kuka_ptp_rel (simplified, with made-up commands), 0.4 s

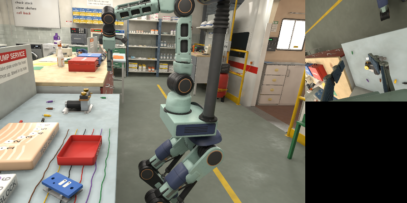R joints -10 -4 -21 108 -34 73 2, 377 -223 289, -2 -52 -85, 7 85 -52, 87. Torso joints 224. Base. Camera 397 1007 455, -21 -93 -31, -98 21 5

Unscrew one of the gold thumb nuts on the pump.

PTP_REL {A1 3.53, A2 7.23, A3 -2.45, A4 -6.93, A5 11.72, A6 -2.17, A7 32.91}
GRIP(49.9)
